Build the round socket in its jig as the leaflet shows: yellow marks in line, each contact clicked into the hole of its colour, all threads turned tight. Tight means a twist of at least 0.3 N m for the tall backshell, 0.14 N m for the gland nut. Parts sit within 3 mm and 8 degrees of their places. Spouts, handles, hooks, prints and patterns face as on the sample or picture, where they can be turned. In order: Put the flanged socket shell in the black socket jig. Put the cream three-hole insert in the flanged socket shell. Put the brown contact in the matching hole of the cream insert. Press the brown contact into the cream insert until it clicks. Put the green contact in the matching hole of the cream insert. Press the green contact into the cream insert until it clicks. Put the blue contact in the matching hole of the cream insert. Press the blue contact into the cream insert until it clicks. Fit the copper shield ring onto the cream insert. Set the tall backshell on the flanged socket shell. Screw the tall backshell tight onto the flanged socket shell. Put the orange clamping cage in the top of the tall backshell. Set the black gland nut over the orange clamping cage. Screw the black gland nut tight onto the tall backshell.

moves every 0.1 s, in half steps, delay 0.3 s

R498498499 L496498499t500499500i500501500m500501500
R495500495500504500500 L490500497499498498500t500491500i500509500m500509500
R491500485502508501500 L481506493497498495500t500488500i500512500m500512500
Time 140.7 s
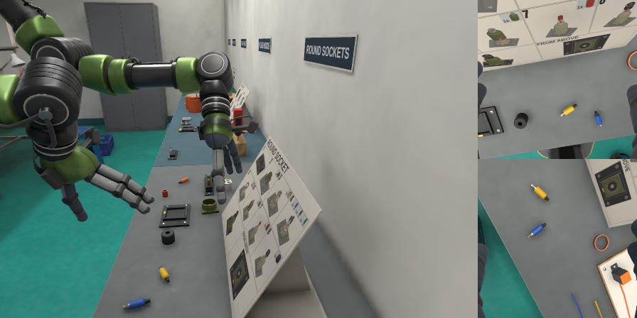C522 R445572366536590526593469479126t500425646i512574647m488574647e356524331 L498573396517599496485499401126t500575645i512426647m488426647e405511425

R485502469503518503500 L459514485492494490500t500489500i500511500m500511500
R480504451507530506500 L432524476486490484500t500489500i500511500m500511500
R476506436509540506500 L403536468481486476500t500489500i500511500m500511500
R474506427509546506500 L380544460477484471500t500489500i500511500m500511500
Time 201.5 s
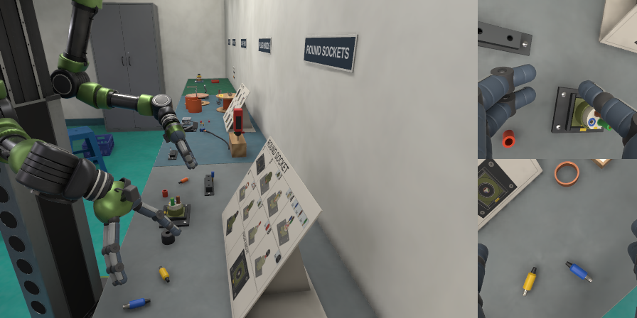C522 R459596366551583475448506415126t500425646i512574647m488574647e356544420 L462600485544587477518467407039t500528645i512473646m488473646e352535523

L516508533511502513500
L527512554519504523500
L537512573525506531500
L544512587530508537500
L545514592534510537500
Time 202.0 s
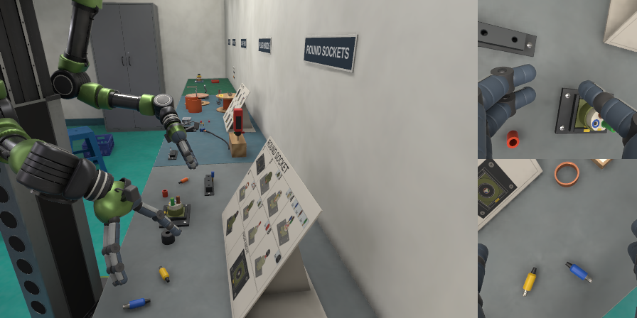C522 R459596366551583475448506415126t500425646i512574647m488574647e356544420 L463601488540589480518470406039t500528645i512473646m488473646e355537521

L545516592536510538500
L542526587534512536500
L536538577531510531500
L526546558525510523500
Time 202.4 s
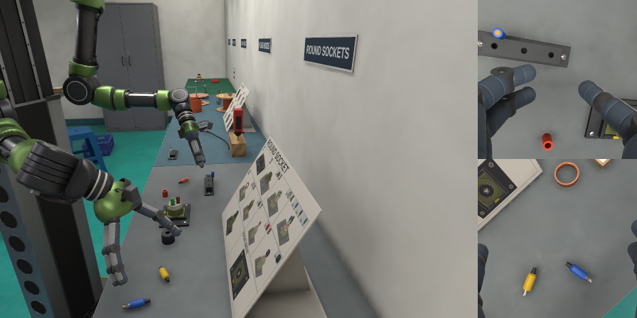C522 R459596366551583475448506415126t500425646i512574647m488574647e356544420 L469603500525596491518486403039t500528645i512472646m488473646e367541518

L515544537517506515500
L506532518
L500518506
hold
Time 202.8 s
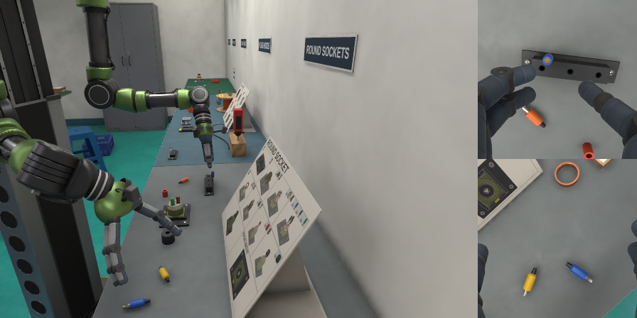C522 R460596366551583475448506415126t500425646i512574647m488574647e356544420 L475610514506599508512507401039t500528645i512472646m488473646e385544518

hold
hold
hold
hold
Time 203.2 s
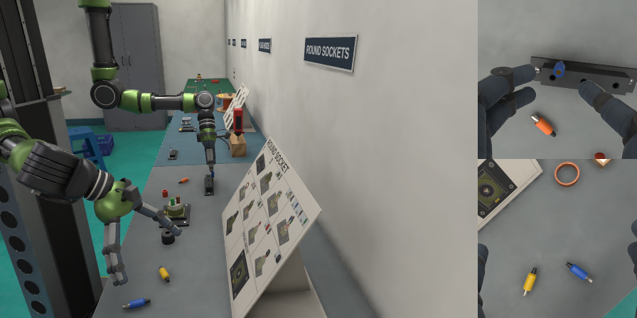C522 R459596366551583475448506415126t500425646i512574647m488574647e356544420 L476613515504599511511510401039t500528645i512472646m488473646e386544519

L498506500t500496500i500505500m500505500
L498512501
L498526501t500496500
L500536502498500500500t500496500i500505500m500505500
L500536500t500496500i500505500m500505500
L500530500t500496500
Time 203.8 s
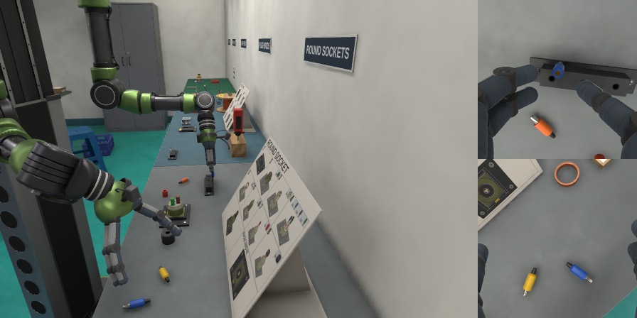C522 R460596366551583475448506415126t500425646i512574647m488574647e356544420 L476614515504599511511510401033t500526645i512476646m488476646e386544519

Lt500496500i500505500m500505500
L498508500500500500500t500496500i500505500m500505500
Lt500496500i500505500
Lt500496500i500505500m500505500
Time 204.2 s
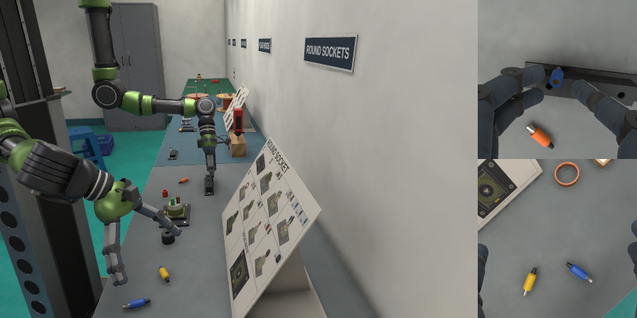C522 R460596366551583475448506415126t500425646i512574647m488574647e356544420 L476619515504599510511509401023t500521645i512481646m488481646e388544519

Lt500496500i500505500m500505500
Lt500496500i500505500m500505500
Lt500496500i500505500m500505500
Lt500496500i500502500m500505500
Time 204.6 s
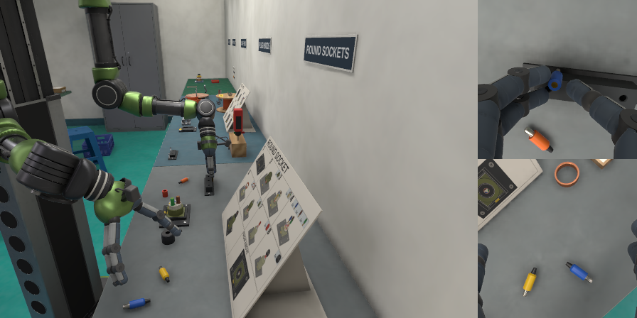C522 R459596366551583475448506415126t500425646i512574647m488574647e356544420 L476620515504599510511509401014t500516645i512486646m488486646e388544519

Lt500501500i500499500m500505500
L498498501t500499500i500503499m500501500
L498488501t500496498i500506498m500502499
L498476501t500494498m500502498
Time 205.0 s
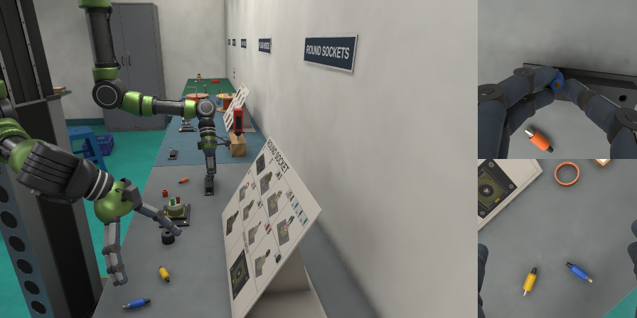C522 R460596366551583475448506415126t500425646i512574647m488574647e356544420 L476620515504599510511509401005t500513646i512489647m488492647e388544519

L498456500t500494498i500506498
L496440493500502500500
L485426471500508500500
L473422444500516500500
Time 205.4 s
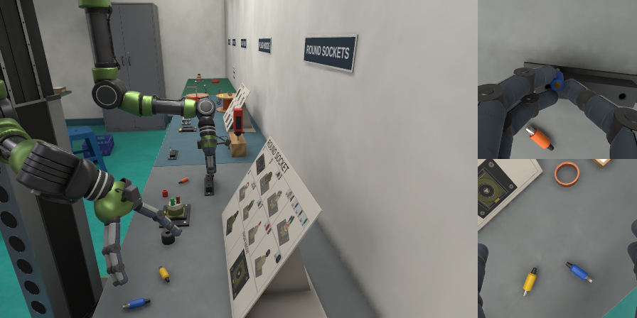C522 R460596366551583475448506415126t500425646i512574647m488574647e356544420 L476619515504599510511509401003t500512645i512490647m488495646e388544519

L458430415500526500500
L449440394500532500500
L441456382500536502500
L438466377500536502500
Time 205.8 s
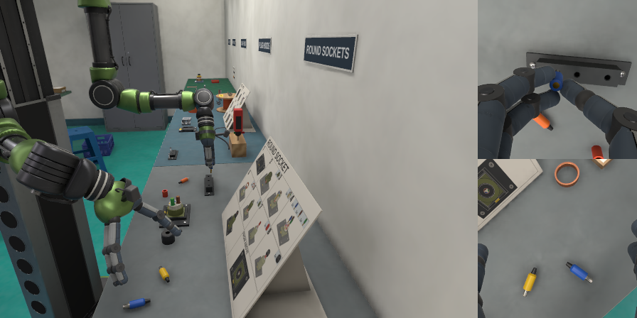C522 R460596366551583475448506415126t500425646i512574647m488574647e356544420 L474607510505599510506510401001t500511645i512489647m488496645e383544519

L437478375498536501500
L436484372498538501500
L436492370498538500500
L438500371498538500500
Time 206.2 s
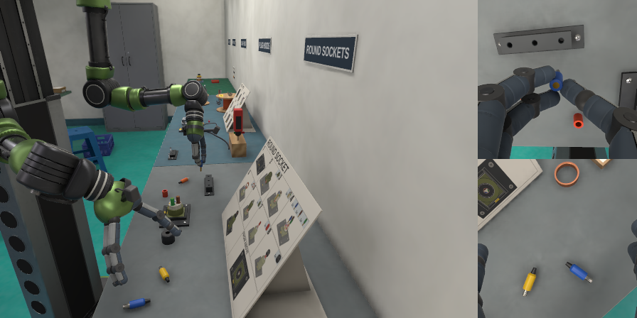C522 R459596366551583475448506415126t500425646i512574647m488574647e356544420 L465600491506599510487510401001t500511645i512489647m488496645e379544522

L440510378498536500500
L445520391498532501500
L457532417498524501500
L471542445498516501500
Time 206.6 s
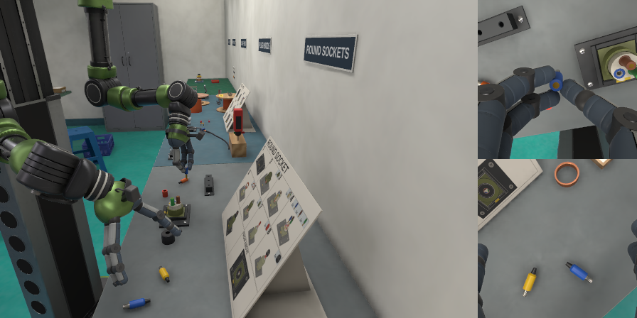C522 R460596366551583475448506415126t500425646i512574647m488574647e356544420 L456599471508599508467510406001t500511645i512489647m488496645e382544525

L485544469
L493538488
L497526497
hold
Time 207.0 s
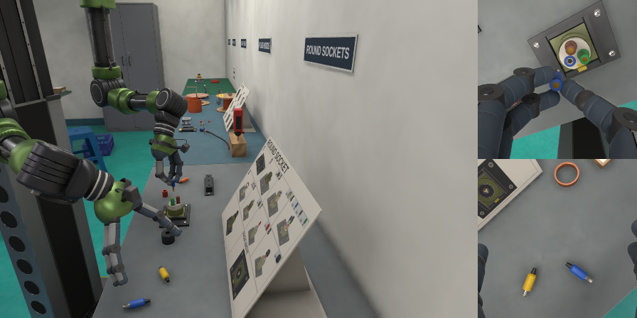C522 R460596366551583475448506415126t500425646i512574647m488574647e356544420 L449604458509599506455510411001t500511645i512489647m488496645e385544524

hold
hold
Lt500497499i500507497
hold
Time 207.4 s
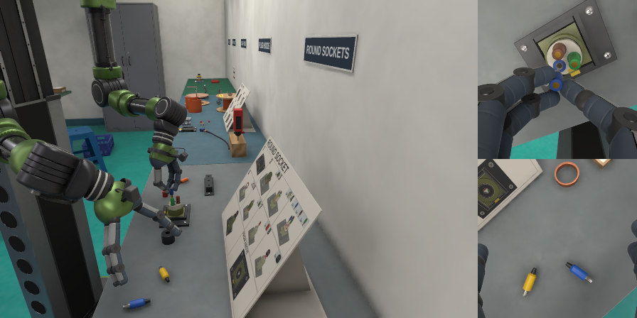C522 R460596366551583475448506415126t500425646i512574647m488574647e356544420 L449608457509599506454509412001t500511645i512489647m488496645e386544524

L498500501498502500500
L500500502492500498500
L499502504489500495500
L499506504487500495500
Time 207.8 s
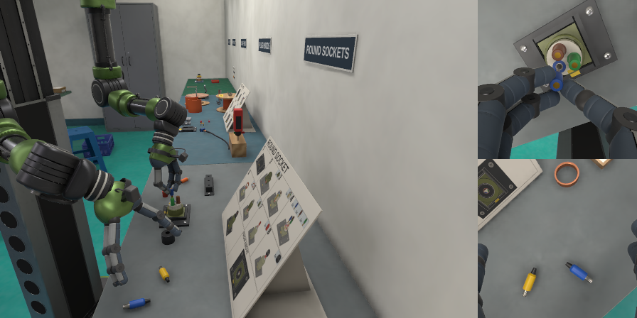C522 R460596366551583475448506415126t500425646i512574647m488574647e356544420 L449608457509599506454509412002t500511645i512490647m488496645e385544524

L497510503
L498512501494500499500
L498514501
L498514501498500500500
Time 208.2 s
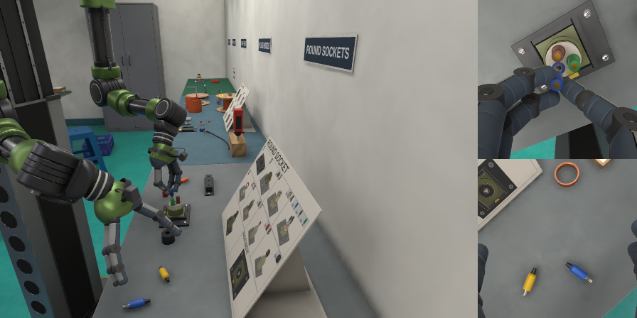C522 R459596366551583475448506415126t500425646i512574647m488574647e356544420 L449609457511599500454505411002t500511645i512490647m488496645e383544525

L500514502
L498514501
L498514501
L498514500
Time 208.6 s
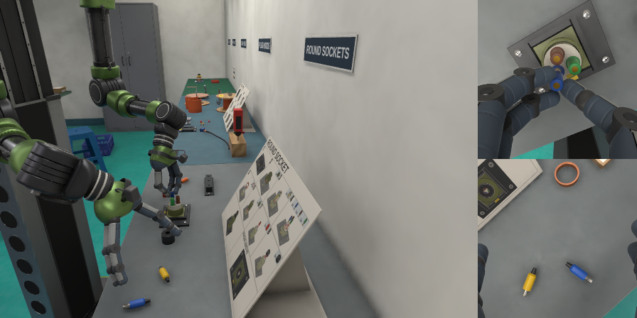C522 R460596366551583475448506415126t500425646i512574647m488574647e356544420 L449611457511599498454504411002t500511645i512490647m488496645e383544526

L498510500
hold
hold
hold
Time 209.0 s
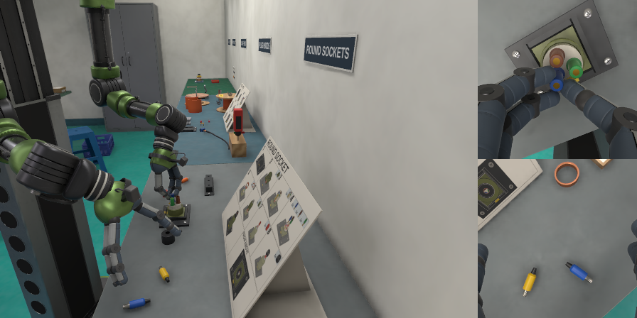C522 R460596366551583475448506415126t500425646i512574647m488574647e356544420 L449614457511599498454504411002t500511645i512490647m488496645e383544525

L500500502500498500500t500497499i500505498
L500500502500496500500t500499499i500502499
Lt500501500i500499500m500499500
L498500501t500502500i500498500m500497500
Lt500503500i500497500m500496500
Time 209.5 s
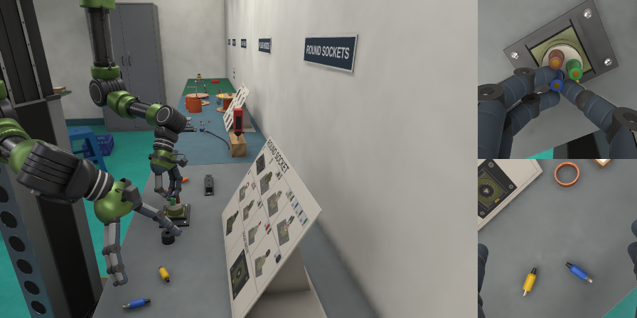C522 R460596366551583475448506415126t500425646i512574647m488574647e356544420 L449614457511599498455504411002t500511645i512490647m488496645e383544525

L498498501t500504500i500496500m500495500
L498490501
L500480502m500494501
L503472505501500504500m500494501
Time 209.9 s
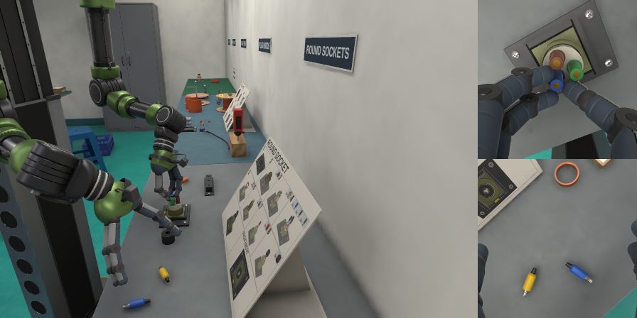C522 R460596366551583475448506415126t500425646i512574647m488574647e356544420 L449614457511599499456504410007t500514645i512487647m488493645e383544525

L508470510500502508500m500495501
L514478516502502515500m500497501
L520488519501504519500
L518502517502504517500m500499501
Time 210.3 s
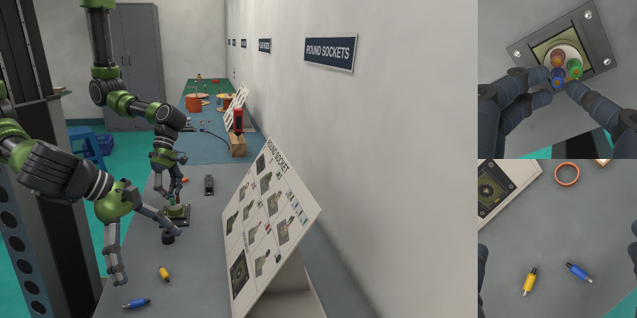C522 R460596366551583475448506415126t500425646i512574647m488574647e356544420 L449611457510599499456503410014t500517645i512484647m488487645e383544525

L512514511501502511500
L505522505
L499526504
L497532503t500501501
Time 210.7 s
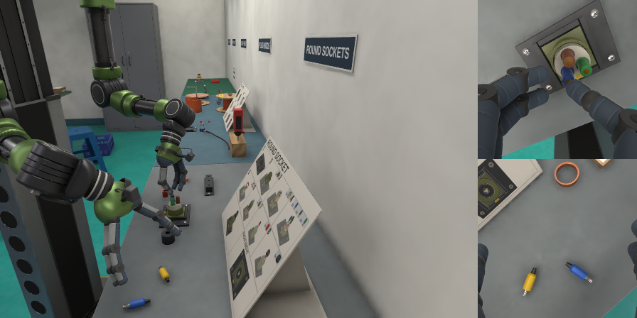C522 R460596366551583475448506415126t500425646i512574647m488574647e356544420 L452610460502600499454500411015t500517645i512484647m488485646e386544522

L499534506t500502502
L499534506
Lt500505504
L500528508
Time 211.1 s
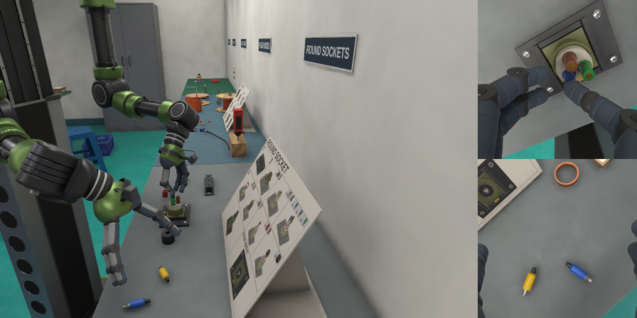C522 R459596366551583475448507415126t500425646i512574647m488574647e356543420 L452611460500600498454498411013t500514643i512484647m488485647e388544521

L500520508t500507505
L500508508t500508506
L500496508
L499490506t500508505
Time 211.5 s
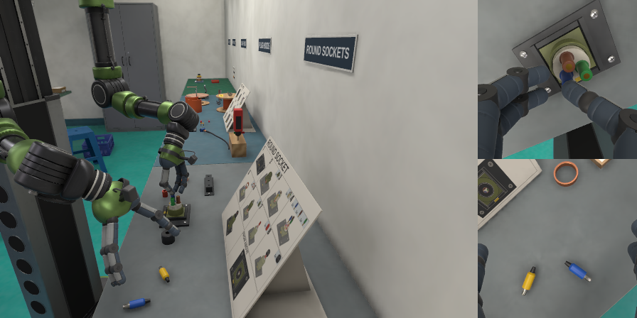C522 R459596366551582475448507415126t500425646i512574647m488574647e356544420 L452611459499600497454497411012t500513643i512484647m488485647e388544521

L499488504t500507503
Lt500506502
Lt500502500
L496496501t500497498
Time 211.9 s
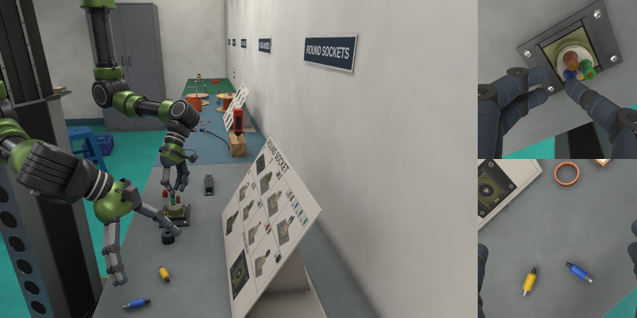C522 R460596366551583475448506415126t500425646i512574647m488574647e356544420 L453610460499600499454499411017t500518648i512484647m488485647e388544521

Lt500495497
hold
hold
R503502497501506502500t500508500i500492500m500492500 L500488502
